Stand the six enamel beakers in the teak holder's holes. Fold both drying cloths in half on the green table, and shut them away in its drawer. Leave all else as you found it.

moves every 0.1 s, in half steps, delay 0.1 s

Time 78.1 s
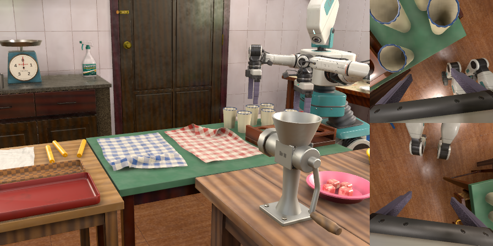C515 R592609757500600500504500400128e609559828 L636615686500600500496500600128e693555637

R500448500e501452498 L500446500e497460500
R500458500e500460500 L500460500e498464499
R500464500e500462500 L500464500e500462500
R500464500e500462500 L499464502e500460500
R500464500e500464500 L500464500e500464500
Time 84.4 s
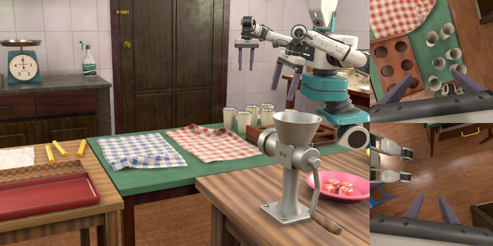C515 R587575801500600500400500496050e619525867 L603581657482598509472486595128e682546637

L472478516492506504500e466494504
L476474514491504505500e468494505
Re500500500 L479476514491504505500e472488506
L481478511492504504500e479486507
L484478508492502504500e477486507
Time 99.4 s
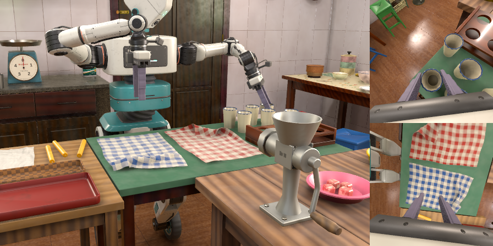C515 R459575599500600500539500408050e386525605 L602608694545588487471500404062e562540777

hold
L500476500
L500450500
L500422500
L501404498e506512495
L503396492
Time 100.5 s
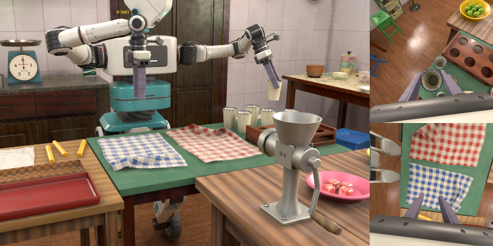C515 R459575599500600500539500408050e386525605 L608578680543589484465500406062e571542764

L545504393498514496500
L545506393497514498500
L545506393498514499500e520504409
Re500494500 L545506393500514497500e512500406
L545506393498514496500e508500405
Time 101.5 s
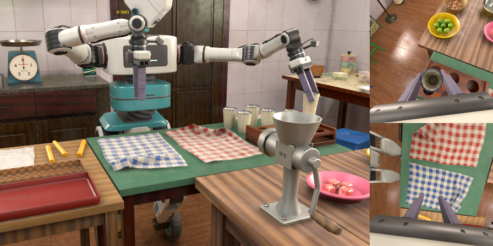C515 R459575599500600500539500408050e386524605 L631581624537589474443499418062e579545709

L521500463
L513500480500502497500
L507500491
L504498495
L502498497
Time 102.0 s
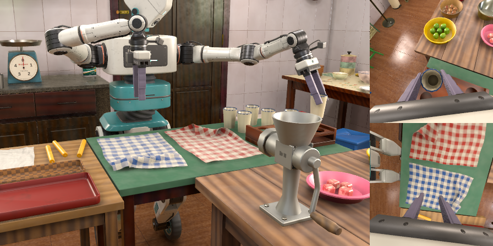C515 R459575599500600500539500408050e386524605 L635581616537589473441500419062e575543698

hold
hold
hold
L506518499
L508536499
L507550498
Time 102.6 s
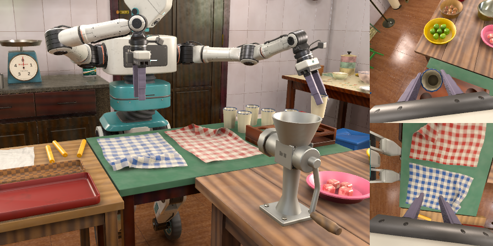C515 R459575599500600500539500408050e386524605 L636582616538589473441500419062e575543697

L503556500
L500558500e505518514
L498556499e503518512
L498548499
L500538500
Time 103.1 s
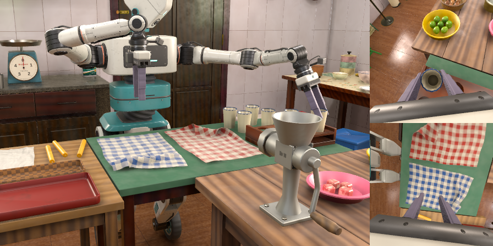C515 R459575599500600500539500408050e386525605 L636597616538588473441500419062e576549700

L500526503
L500514500498502499522
L500512500
L502514501502500501500
hold
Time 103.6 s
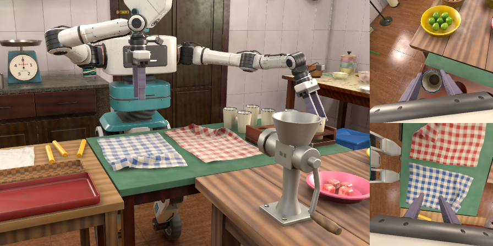C515 R459575599500600500539500408050e386524605 L636602616538588471440500420060e576552701

hold
hold
hold
L501506498
hold
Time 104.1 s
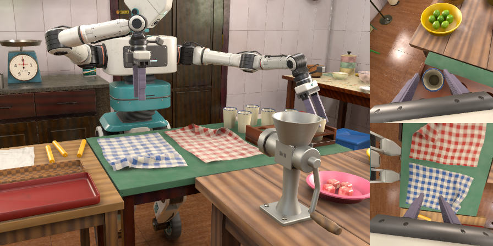C515 R459575599500600500539500408050e386525605 L636604616537589473440500420082e576552700

hold
L500500500
hold
hold
L500480500
L500458500
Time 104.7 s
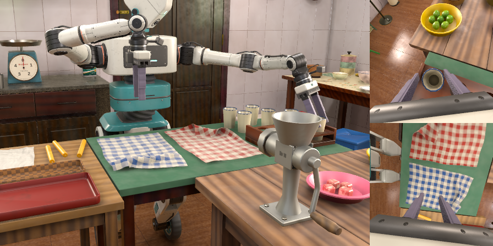C515 R459575599500600500539500408050e386525605 L636604616538588472440500420082e576552700

L498438503
L496432512500502500500
L487450543500512500500
L477478576500520500500
L473500593499522502500
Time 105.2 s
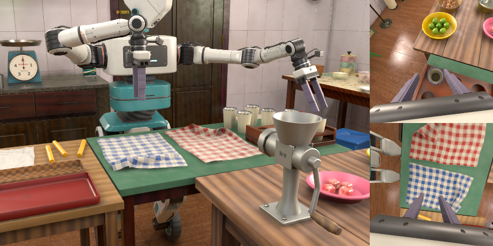C515 R459575599500600500539500408050e386525605 L634589622536588470436500423082e578548705

L468506597499524502500e513500627
L465506597502526501500e502490625
L467508598502526501500
L469514595500522503500
L471518586500516503500
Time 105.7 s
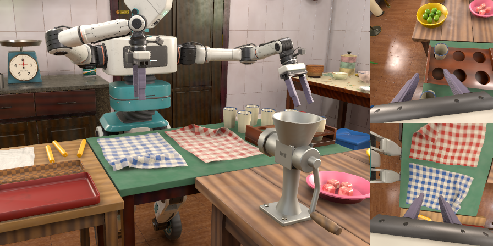C515 R459575599500600500539500408050e386525605 L626590648529588462420501439082e580547739

L477520566500510503500
L486520545
L492514527502502501500
L496508515
hold
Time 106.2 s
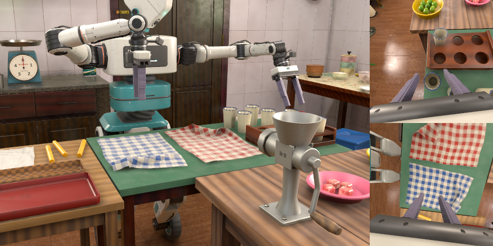C515 R459575599500600500539500408050e386525605 L621594662526588460417500445082e575544757

hold
hold
L499516504
L499530507
L499542504
L499544502
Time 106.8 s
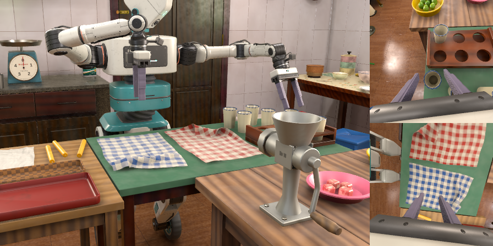C515 R459575599500600500539500408050e386525605 L621598663526588461417500445082e574543758

L499540502
L502530501
L502522501
L500514500
hold
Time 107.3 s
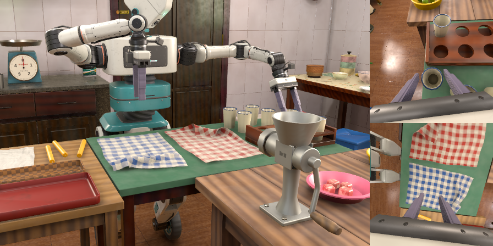C515 R459575599500600500539500408050e386525605 L621607663526588461417500445082e574543759

hold
L500500500500500500469
hold
hold
hold
hold
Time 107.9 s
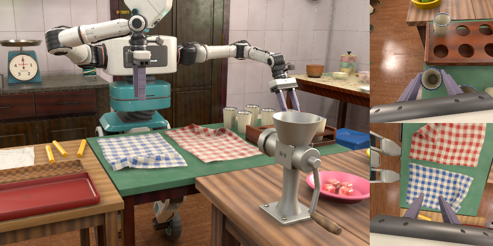C515 R459575599500600500539500408050e386525605 L621608663526588461417500445061e574543759

hold
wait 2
L500480500
L500456500
L501426498
L501408498
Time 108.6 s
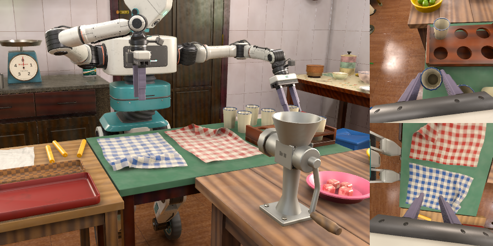C515 R459575599500600500539500408050e386525605 L621602663526588461417500445061e574543759

L498400499
L498402496
L498414473
L496434446
L491468420e523510414
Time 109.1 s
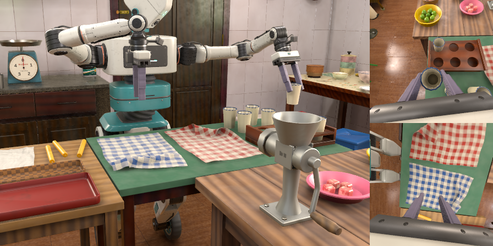C515 R459575599500600500539500408050e386525605 L621576659525588461416500445061e576544753

Re500498500 L488494402e519506411
L487506393
L488506395
L488508395
L487508396
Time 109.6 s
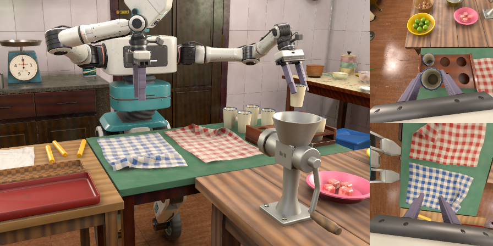C515 R459575599500600500539500408050e386524605 L618575632525589461417500445061e581546727

L487506399
L490506406
L492504425
L495502448
L498502470e493492477
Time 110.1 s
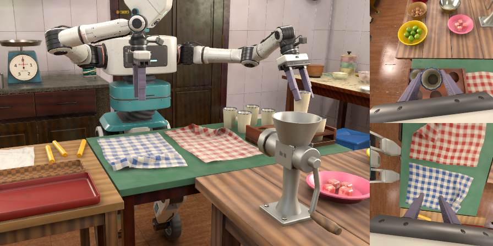C515 R459575599500600500539500408050e386524605 L615577608525589461417500445061e577546702

L498502483
L500500490
L499500494
hold
hold
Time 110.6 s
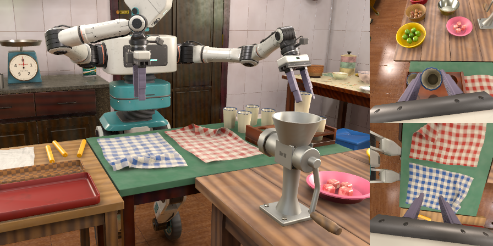C515 R459575599500600500539500408050e386524605 L614577604526588461417500445061e575544698

hold
L496520505
L494540508
L496556505
L499564502
L498568499
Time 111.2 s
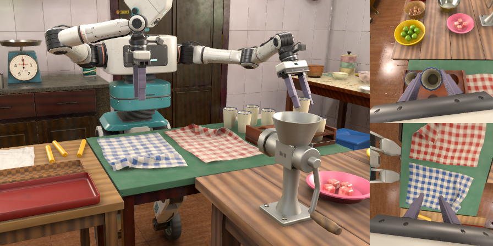C515 R459575599500600500539500408050e386524605 L614584606526588461417500445061e576548701

L498564499
L500558500
L500550503
L499534502
L500518500500500500520
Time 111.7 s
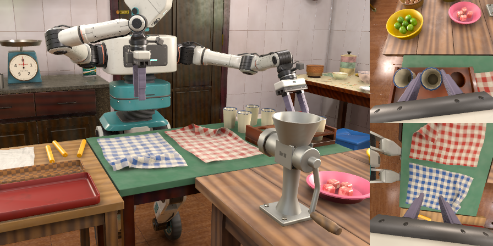C515 R459575599500600500539500408050e386524605 L613601605526588461417500445061e576555703

L500508500
hold
hold
hold
hold
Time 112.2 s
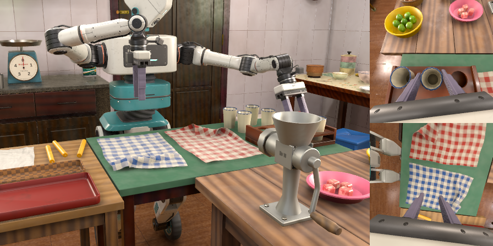C515 R459575599500600500539500408050e386524605 L613604605526588461417500445078e576556703

hold
hold
L500478500e503486500
L500456500e503478500
L498434503e502472497
L489428511
